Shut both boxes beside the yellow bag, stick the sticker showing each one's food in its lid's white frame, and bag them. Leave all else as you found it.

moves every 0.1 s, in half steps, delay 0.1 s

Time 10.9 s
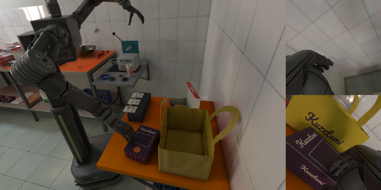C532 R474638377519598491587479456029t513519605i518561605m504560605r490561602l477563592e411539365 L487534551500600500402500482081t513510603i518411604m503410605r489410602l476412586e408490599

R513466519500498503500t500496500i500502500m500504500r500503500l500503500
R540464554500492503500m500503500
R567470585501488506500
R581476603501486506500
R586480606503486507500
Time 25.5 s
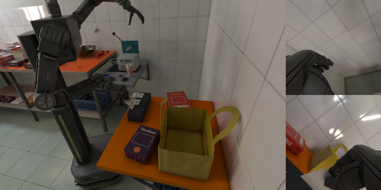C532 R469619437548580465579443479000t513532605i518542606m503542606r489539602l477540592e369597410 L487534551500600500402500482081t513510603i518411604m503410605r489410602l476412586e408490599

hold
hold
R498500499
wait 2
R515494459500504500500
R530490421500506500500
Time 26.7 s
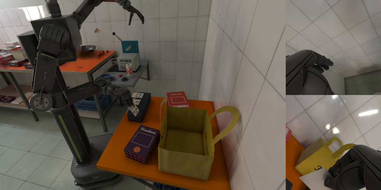C532 R477618417547580462578442474000t513532605i518542606m503542606r489539602l477540592e373593400 L487534551500600500402500482081t513510603i518411604m503410605r489410602l476412586e408490599

R544504381497510498500e528478458
R544510381498510499500e528480464
R541516382498510499500e529482469
R536520381498512499500e529486474
R532522387497510498500e528488478
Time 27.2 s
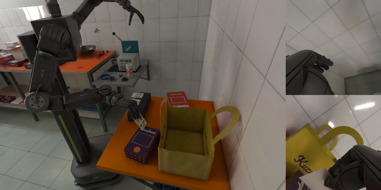C532 R487619391545579458575441470000t513532605i518542606m503542606r489539602l477540592e378588391 L487534551500600500402500482081t513510603i518411604m503410605r489410602l476412586e408490599

R521516419
R509508457498504499500
hold
hold
hold
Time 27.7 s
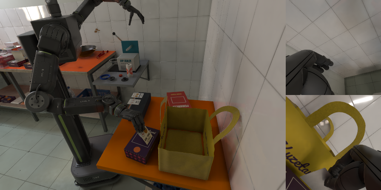C532 R491623376543578455573440467000t513532605i518542606m503542606r489539602l477540592e382586388 L487534551500600500402500482081t513510603i518411604m503410605r489410602l476412586e408490599

Rt501506498m500499499
hold
hold
R498498503
hold
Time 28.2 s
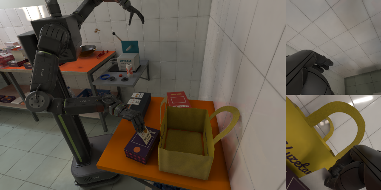C532 R491623376543578455573440467000t513533604i518542606m503543605r489539602l477540592e382586388 L487534551500600500402500482081t513510603i518411604m503410605r489410602l476412586e408490599

hold
hold
hold
R500508500501500498500
R500518500506500499500
R496522502512500511500
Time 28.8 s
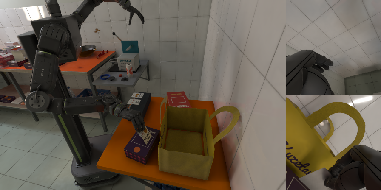C532 R491623376543578455573440467000t513533604i518542606m503543605r489539602l477540592e382586388 L487534551500600500402500482081t513510603i518411604m503410605r489410602l476412586e408490599

R492520504516500526500
R488520506519500538500
R488522506522500545500
R491526506522500545500
R495526504522498545500e552456459
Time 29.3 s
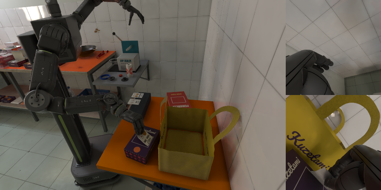C532 R489629377525590465583461460000t513533604i518542606m503543605r489539602l477540592e387581382 L487534551500600500402500482081t513510603i518411604m503410605r489410602l476412586e408490599

R497526500522500545500
R501522498523500546500
R504520498523500546500
R505516496521500542500
R504508498516500529500
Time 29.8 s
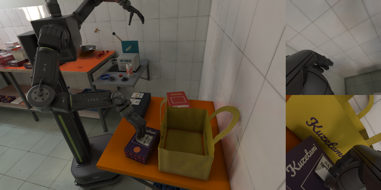C532 R488635378494598481590497457000t513533604i518542606m503543605r489539602l477540592e400574377 L487534551500600500402500482081t513510603i518411604m503410605r489410602l476412586e408490599

hold
hold
hold
hold
hold
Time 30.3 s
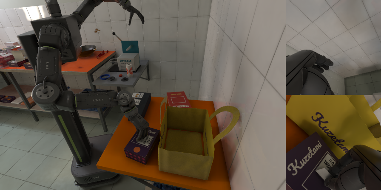C532 R489636378484598486590508457000t513533604i518542606m503543605r489539602l477540592e402573376 L487534551500600500402500482081t513510603i518411604m503410605r489410602l476412586e408490599

Rt501503500i500498500m500499500
R500498500t501500500i500501500m500499500
R501502498t500499500m500501500r500501500l500501500
R505506496t500499500i500502501m500502500r500502500l500502500
R504510498t500498500i500504501m500504500r500503500l500503500
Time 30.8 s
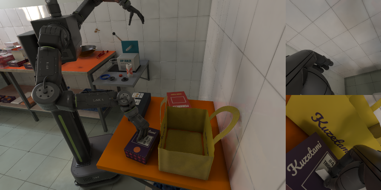C532 R489636377484598486590508457000t513531605i518542605m503543605r489539602l477540592e403573376 L487534551500600500402500482081t513510603i518411604m503410605r489410602l476412586e408490599

R501510498t500501500i500501500m500500499r500499500l500499500
R493508503t500494500i500506500m500505500r500505500l500504500
R486506505i500507499m500503500r500506500
R480504508t501488500i500514499m500508500r500510500l500515501
R477504508t501490501i500509499m500503500l500507500
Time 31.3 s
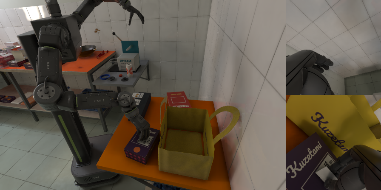C532 R489637378485598486590508457007t512529604i518549605m503548605r489546602l477545592e402574377 L487534551500600500402500482081t513510603i518411604m503410605r489410602l476412586e408490599

R477502508t501487500i499512499m500507500r500508500l500509500
R479500509t500483499i499517499m500511500r500512501l501508500
Rt500477498i499524499m500515500r500515501l500514500
Rt499474497i500525498m500517500r500517500l499518500
Rt499478496i500521498r500513500l501512500
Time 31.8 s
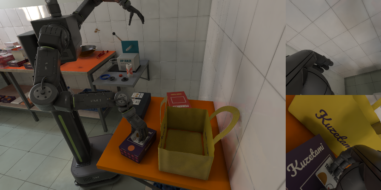C532 R485637379485598486590508457046t514507604i516568602m503563605r489564603l477564593e400573376 L487534551500600500402500482081t513510603i518411604m503410605r489410602l476412586e408490599

R497500500t499496500i501512500m500508500
Rt499510502i501498503m500506500l501503499
Rt500513503i501491504m501506501
R485492507499506502500t500508501i500488503m500501500r500499500l500501500
R461482516499518502500t500502501i500491502
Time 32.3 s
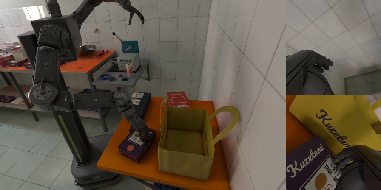C532 R485637379485598486590508457063t513503604i517582604m503575605r489574602l477575592e399573376 L487534551500600500402500482081t513510603i518411604m503410605r489410602l476412586e408490599

R443478528499524502500t500503501i500493502m500496500r500495500l500495500
R435482535499518502500t500504500i500495500m500496500r500494500l500494500
R445498532499510502500t500504500i500497500e473500500
R464518523t500499500i501500500l499500500
R483524510t500504500i501496500m500495500r500495500l500496500
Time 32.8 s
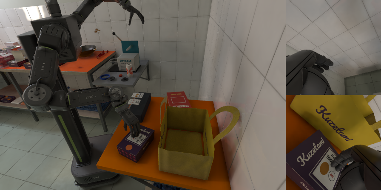C532 R475634385482598487584508447050t513508605i517571605m503570605r489568602l477569592e393573376 L487534551500600500402500482081t513510603i518411604m503410605r489410602l476412586e408490599

R495518504t500504500i500495500
Ri500501500m500495500
Rt500504500m500496500
R496508499500500503500t500504500i501501500
Rt500504499
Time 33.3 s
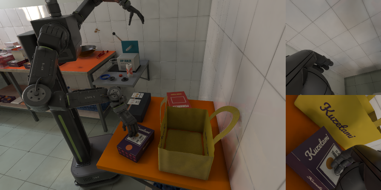C532 R474636386483598487584507446043t513512605i517571605m503564605r489563603l477565592e392574377 L487534551500600500402500482081t513510603i518411604m503410605r489410602l476412586e408490599

Ri501497500r500499500l500499500
Rt500502500
Rt500501500l500499500
R496504499
R494494501
R494484501
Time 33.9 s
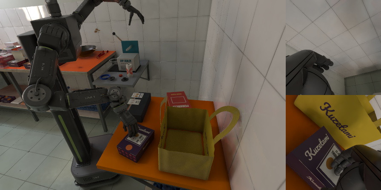C532 R474636386483598487584507446038t513516604i517571605m503563605r489562603l477564592e393574376 L487534551500600500402500482081t513510603i518411604m503410605r489410602l476412586e408490599

R492482501i500496500m500501500r500501500
R489486502m500500501l500501500
R485504504i500495500
R489520505t500501500i500499500m500499500
R493522503t500504500i500498500m500499499
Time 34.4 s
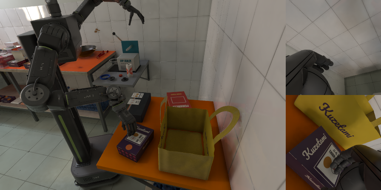C532 R472635386482597487584509446035t513516604i517565605m503563606r489563603l477565592e391574376 L487534551500600500402500482081t513510603i518411604m503410605r489410602l476412586e408490599

Rt500499500i500500501
Ri501497501
hold
hold
R496492502i501497500 L490536473500504493500t500498501i500502501m500503500r500503500l500502501
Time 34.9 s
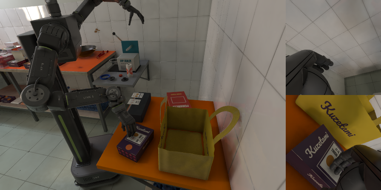C532 R472636386483598487584507446035t513516604i517564605m503562605r489563603l477565592e391574377 L487534551500600500402500482081t513510603i518411604m503410605r489410602l476412586e408490599

R495478504502498501500 L483572448499508487500t500492501i500508501m500508500r500508500l500506503
R497462518508498496500i501497500 L478602428500512483500t500489501i500512501m500512500r500512500l500508504
R501454533515498489500i501500500 L476608424498514482500t500488500i500512500m500512500r500512500
R503452544522498484500i500501500 L476610424500514480500t500489500i500511500m500512500r500512500l501506503e553530481
R502452548524498480500 L477612426500514480500t500488500i500511500m500512500r500512500l501509502e562538476
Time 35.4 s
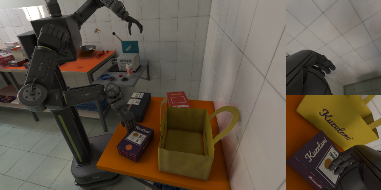C532 R472631390486599492585508448034t513516604i518561605m503562605r489563603l477565592e390573375 L485551539509600500401509488060t513497604i518425605m503424605r490424602l476420590e413493598

R502454548522498479500 L478612428498514482500t500487500i500511500m500512500r500512500l500510501e569546469
R504456550522498479500 L480614429497514480500t500488500i500511500m500512500r500512500l500512500e575560465
R504456550524498480500 L483614428497514480500t500498500i500502500m500501500r500506500l500509499
R504454550524498480500e482504504 L483614428498514479500t501488498i500507499m500503499r500504500l500507499
R504454550524498480500 L483614428500514480500t500498500i500504500m500503500r500502500l500501500
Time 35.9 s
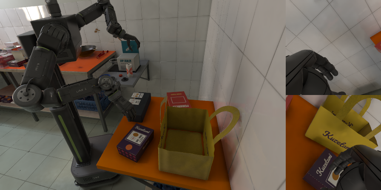C532 R474620401502599510586503450034t513516604i518562605m503562605r489563603l477565592e383574377 L481578522525597498403525499031t513482604i518439605m503438605r490440602l477438592e431507589

R504456550523498482500 L483612428500514480500i500501500m500502500l500502500e569602441
R502456548523498482500 L483612428498514482500t500490498i500506499m500504500e561602436
R502456548524498480500 L484612427497514480500t500499500i500501500m500502500e554608428
R504456550522498479500 L482610426497514480500t500494498i500504499m500502499
R504456550522498479500 L482608423498514479500t500505501i500497500m500499500e522636439
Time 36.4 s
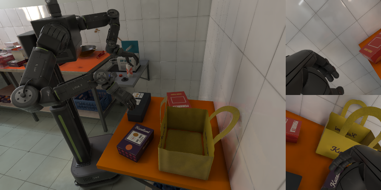C532 R476611412516595527587499451034t513516604i518562605m503562605r489563603l477565592e380576379 L478602506537593494408538508018t513475603i518445605m503443605r490442602l477440592e444529575

R504456550522498479500 L480608422500514480500m500499500e498660452
R504456550524498480500 L478606420500514480500e475672460
R503456551524498480500 L477604419500514480500e458668460
R503456551524498480500 L476602416497514480500e445658453
R503458551524498480500 L475600415498514482500e434648445
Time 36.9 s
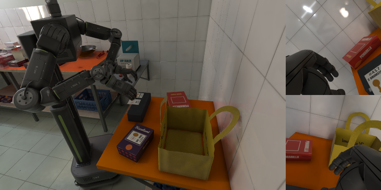C532 R478602422527587541587495452034t513516604i518562605m503562605r489563603l477565592e378579382 L475622490548587489414549516024t513479604i518442605m503442605r490442602l477440592e442557567

R503460547521498481500 L475592418498512482500e428630443
R503470534515498486500 L482564443501508486500e444588457
L490534473
hold
L499500502500502500500
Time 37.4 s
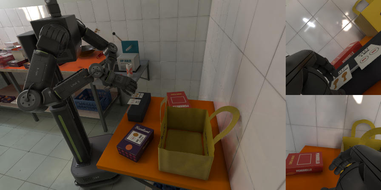C532 R479596429535579551587492452034t513516604i518562605m503562605r489563603l477565592e377583386 L471636477556582485421558521024t513479604i518442605m503442605r490442602l477440592e430581557

hold
hold
hold
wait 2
L499500504
hold
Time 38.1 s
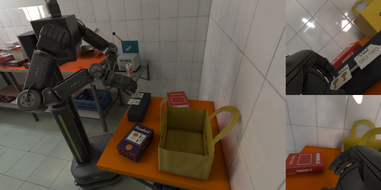C532 R479596429535579551587492452034t513516604i518562605m503562605r489563603l477565592e377583386 L471636477555582485421557522024t513479604i518442605m503442605r490442602l477440592e430581557

hold
hold
L496498502
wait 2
L508508499e491510496
L518514496t500498500i500501500m500502500r500502500l500503500e480520493
